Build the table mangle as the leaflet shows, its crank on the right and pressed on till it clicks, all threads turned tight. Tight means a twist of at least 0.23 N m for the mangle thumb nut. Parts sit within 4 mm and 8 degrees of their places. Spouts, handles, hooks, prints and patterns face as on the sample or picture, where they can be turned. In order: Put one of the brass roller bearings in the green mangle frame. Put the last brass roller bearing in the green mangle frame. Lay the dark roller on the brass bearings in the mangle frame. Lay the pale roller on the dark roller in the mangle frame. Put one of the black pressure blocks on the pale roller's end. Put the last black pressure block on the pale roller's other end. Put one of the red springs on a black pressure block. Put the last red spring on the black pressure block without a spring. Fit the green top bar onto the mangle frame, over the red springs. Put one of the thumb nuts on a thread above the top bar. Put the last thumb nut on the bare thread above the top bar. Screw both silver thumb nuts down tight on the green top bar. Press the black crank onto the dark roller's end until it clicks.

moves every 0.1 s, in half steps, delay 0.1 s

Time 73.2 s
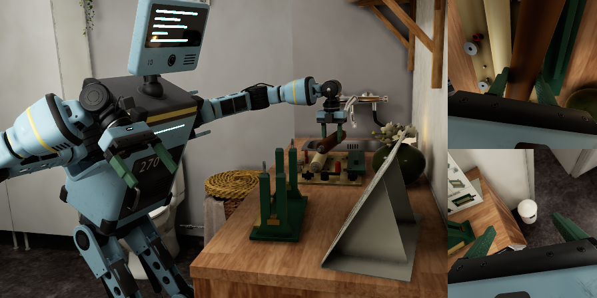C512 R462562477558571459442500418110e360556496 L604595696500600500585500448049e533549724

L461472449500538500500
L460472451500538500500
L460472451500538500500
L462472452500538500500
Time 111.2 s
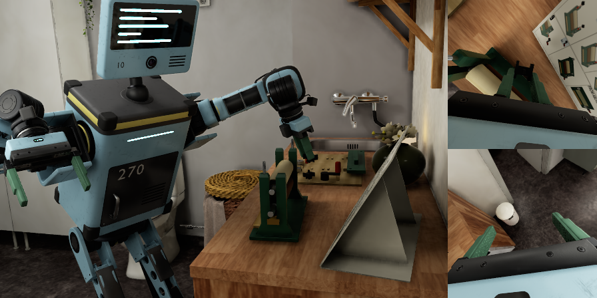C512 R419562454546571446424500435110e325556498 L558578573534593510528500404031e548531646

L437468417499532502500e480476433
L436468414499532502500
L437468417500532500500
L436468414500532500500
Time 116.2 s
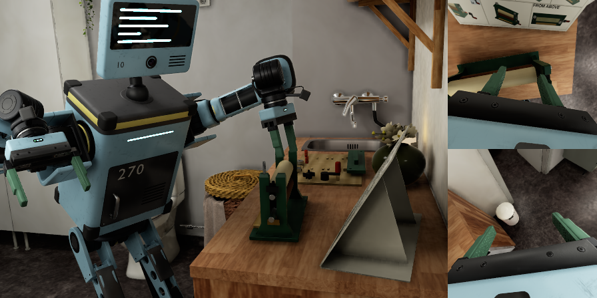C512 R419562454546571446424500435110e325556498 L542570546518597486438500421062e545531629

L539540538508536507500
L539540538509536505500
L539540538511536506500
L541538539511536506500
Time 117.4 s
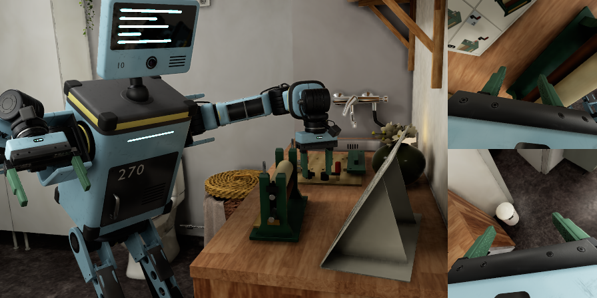C512 R419562454546571446424500435110e325556498 L565592568501600500402501479062e551545643

hold
B500500501
B499502508
B499505521
B498509537
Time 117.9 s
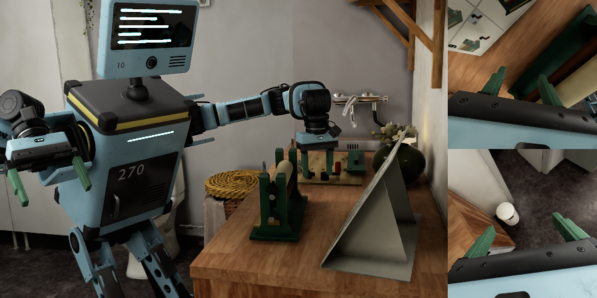C512 R420562454547571447425500434110e326556497 L566592569501600500402501479062e551545645

B496512551
B495514561
B495515567
B495516570
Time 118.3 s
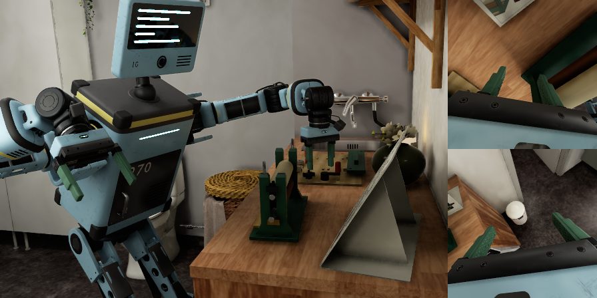C512 R446562462554571454435500424110e346556490 L574592597501600500406501465062e547545669

B495516570
B496515566
B496513559
B496511549
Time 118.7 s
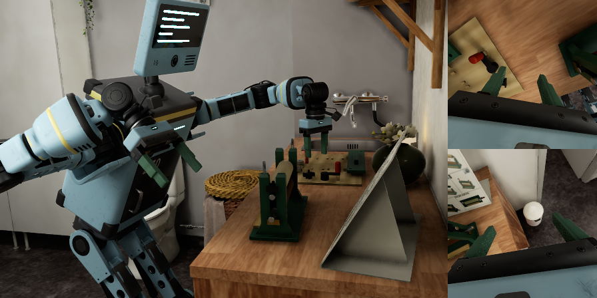C512 R481562479562571466452500412110e377556485 L577592637501600500416501446062e537545702

B497508536
B499505520
hold
hold
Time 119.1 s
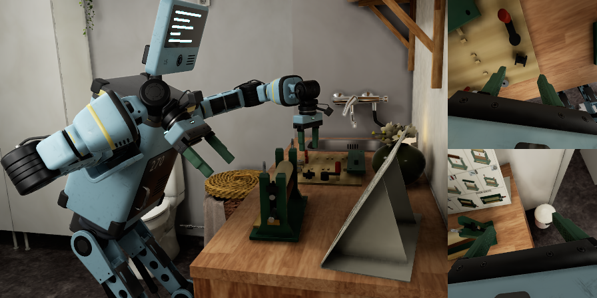C512 R497562491566571473463500407110e394556486 L575592660501600500422501437062e528545719

hold
hold
L499500502
hold
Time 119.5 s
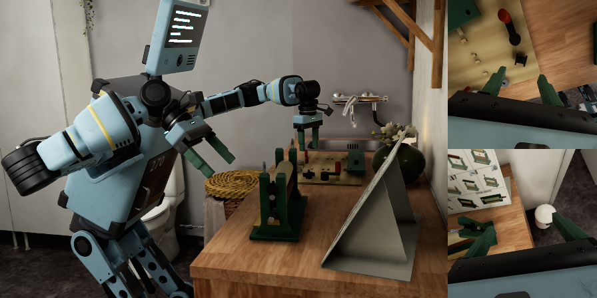C512 R497562490566571474463500407110e394556486 L575592659501600500422501437062e528545719

hold
hold
L499510502
L499520504500498500500
L498532506
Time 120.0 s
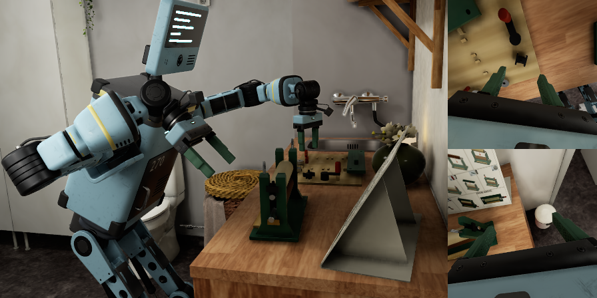C512 R497562491566571474463500407110e394556486 L575593659501600500422501437062e528545719

L499538508
L500532506
L499520504
hold
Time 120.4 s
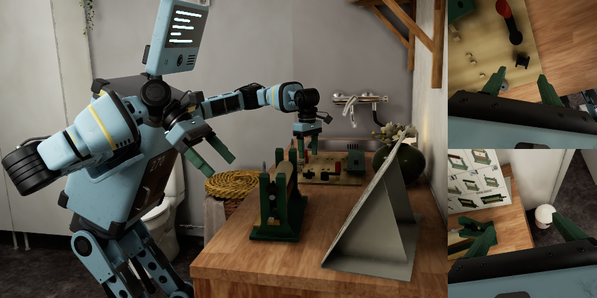C512 R497562491566571474463500407110e394556486 L575600661501600501423501436062e528548721

hold
L500500500
hold
L500502500498500499486
L503512499
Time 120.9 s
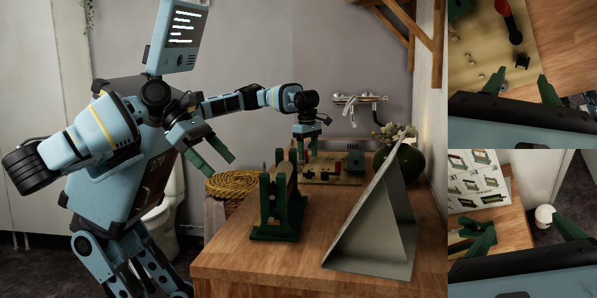C512 R497562491566571474463500407110e394556486 L575601661501600500423501436062e527549721

L503524499
L504538500499500502500
L505544498497500501500
L503542499
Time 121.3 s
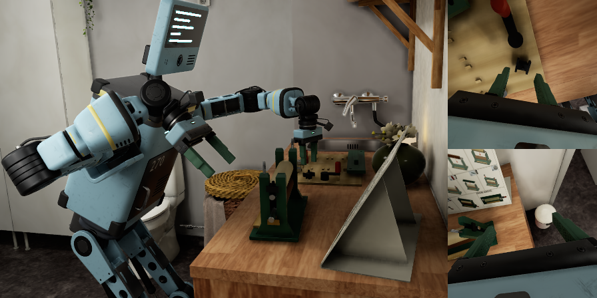C512 R497562491566571474463500407110e394556486 L576607660501600499423500436048e528551721

L500534500
L500528500
L500522500
hold
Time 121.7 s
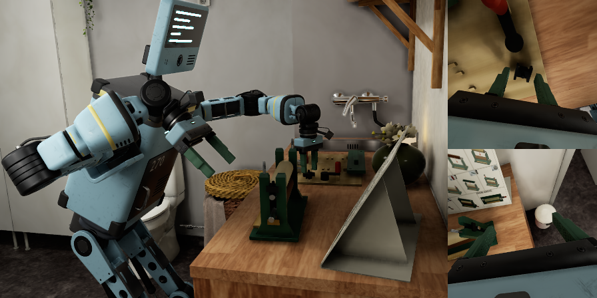C512 R497562491566571474463500407110e394556486 L576615660501600499423500436048e528555721

hold
hold
L500500500500500500480
hold
hold
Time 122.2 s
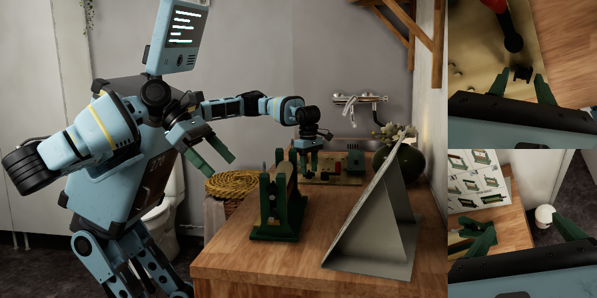C512 R497562491566571474463500407110e394556486 L576616660501600499423500436045e528555721

hold
hold
hold
L500484500
L501466498
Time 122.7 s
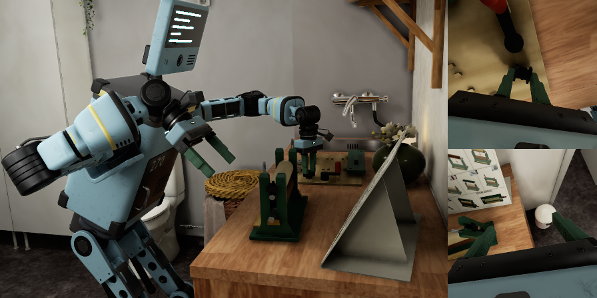C512 R497562491566571474463500407110e394556486 L576615660501600499423500436031e528555721

L498446495500498500500
L493436489500494500500e501466492
L485428471500490500500
L477428453502484501500
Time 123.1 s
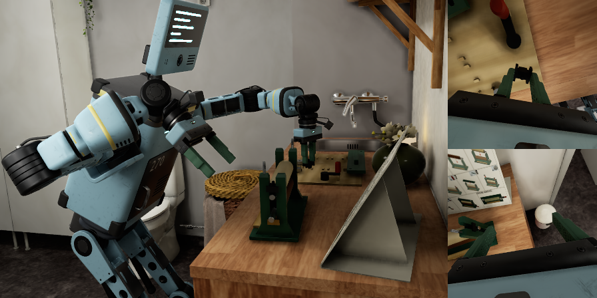C512 R497562491566571474463500407110e394556486 L575603659501600499425500434031e528551721

L470426442502480501500
L468424437500478500500
L466424436500478500500
L466424436500478500500
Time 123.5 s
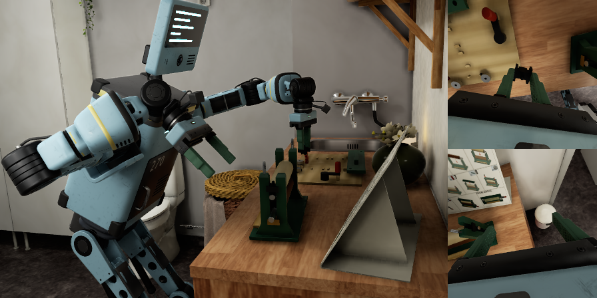C512 R497562491566571474463500407110e394556486 L568587646501600499436500423031e530543713

L467424434500478500500
L469424435499476502500e498450442
L467426434499476502500
L465430434502478501500
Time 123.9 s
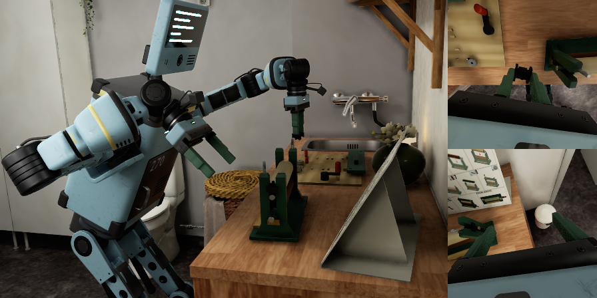C512 R497562491566571474463500407110e394556486 L561570631501600499451500413031e530533702

L460444423500476500500
L458464416500474500500
L459486421500478500500
L465502434500482500500
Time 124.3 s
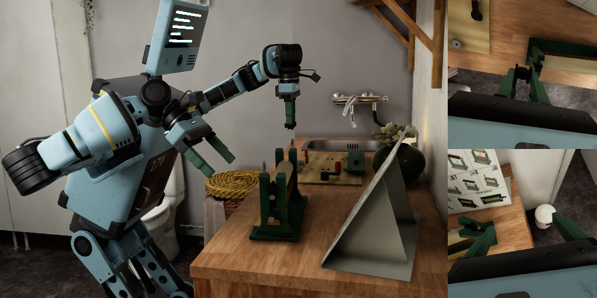C512 R497562491566571473463500407110e394556486 L552559614501600500467500406031e528525687

L475510452500486500500
L484510473500492500500
L493506489
L499502497
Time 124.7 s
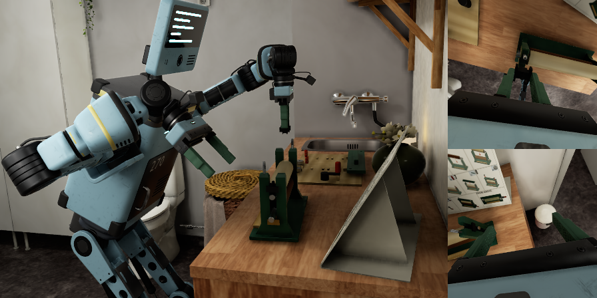C512 R497562491566571474463500407110e394556486 L547561605501600500476500403031e527524677

hold
hold
L502514501497500497500
L502528501498500495500
L502536501
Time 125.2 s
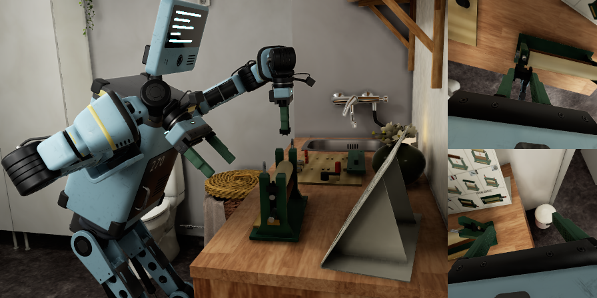C512 R497562491566571474463500407110e394556486 L548563605503600499476500403031e528524678

L502538501499500497500
L500538500
L498538499
L500540500
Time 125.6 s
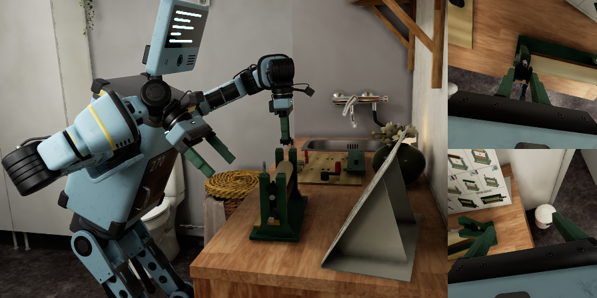C512 R497562491566571474463500407110e394556486 L548571605504600499476500403031e529528680

L500538500e505512504
L500540500e505512504
L500538500e504512506
L500532500e506516502
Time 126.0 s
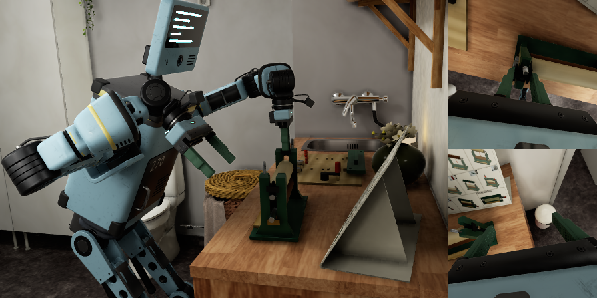C512 R497562491566571474463500407110e394556486 L548580605504600499476500403031e531531681

L500526500e504512500
L500520500
L500516500
L500510500
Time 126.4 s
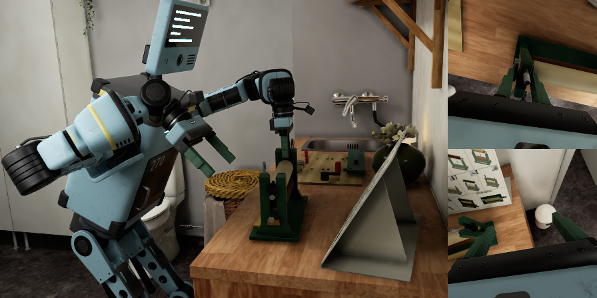C512 R497562491566571474463500407110e394556486 L548585605504600499476500403031e531534681

hold
L500500500
hold
L500500500500500500517
hold
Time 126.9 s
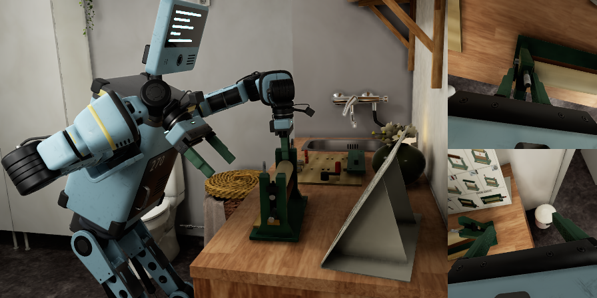C512 R497562491566571474463500407110e394556486 L548586605504600499476500403031e532534681

L500498500
L500484500
L500466500
L500448500
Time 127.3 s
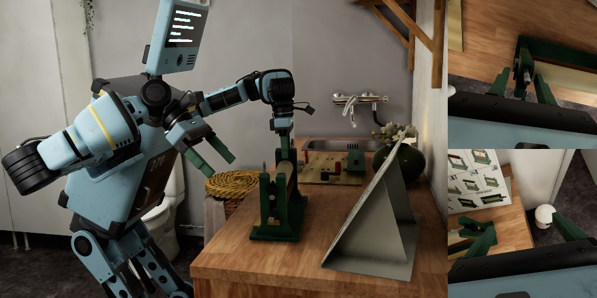C512 R497562491566571474463500407110e394556486 L548584605504600499476500403048e531534681

L500434500
L502430507
L506434519500504500497
L517452547500510500500
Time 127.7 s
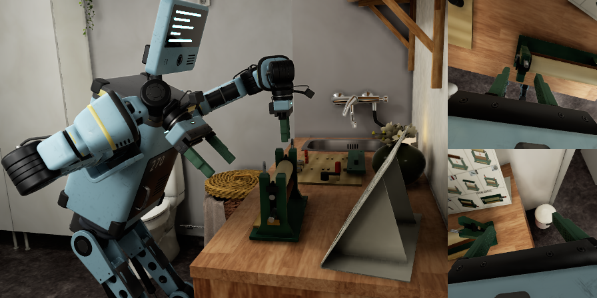C512 R497562490566571474463500407110e394556486 L548570606504600498475500403047e529528681

L525474571502516501500
L529490590502520501500
L530498597500522500500
L531508601499524502500
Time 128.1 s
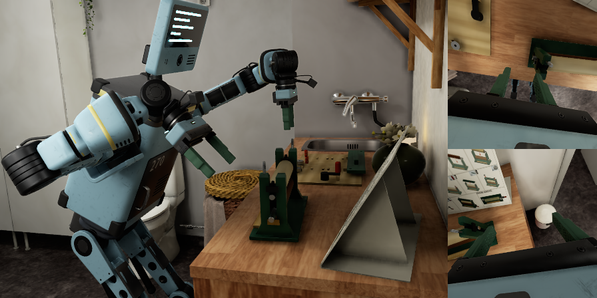C512 R497562491566571474463500407110e394556486 L553565622504600498463500407045e529527692

L532516599502524501500e491520582
L532526597502522501500e489524577
L529532594502522501500e484528577
L529540594502524501500e484532571
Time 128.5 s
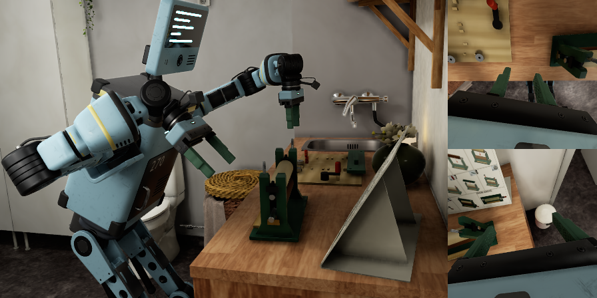C512 R497562491566571474463500407110e394556486 L560569644503600498447500415045e527532711

L529542594502524501500e481534568
L530542592500522500500e479532563
L530542592500522500500e476530559
L530542592502522501500
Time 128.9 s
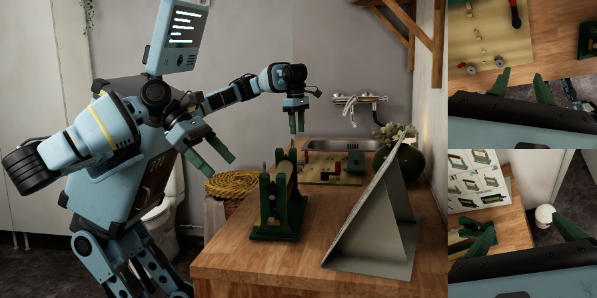C512 R497562491566571474463500407110e394556486 L566578665502600498433500426045e523539726

L527542593502522501500
L530542592502524501500
L530542592502524501500
L528542591501522498500
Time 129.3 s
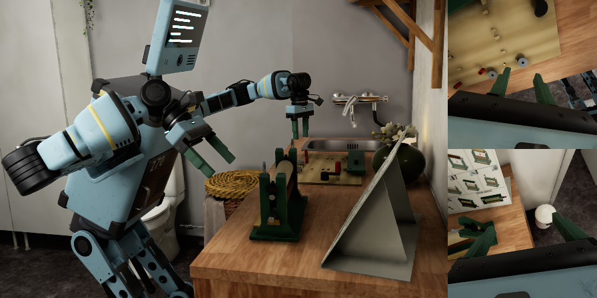C512 R497562491566571474463500407110e394556486 L573587685501600499421500439045e518546737

L530542592501522498500
L530542592502524501500
L529540590502524501500e484508520
L527536583503520499500
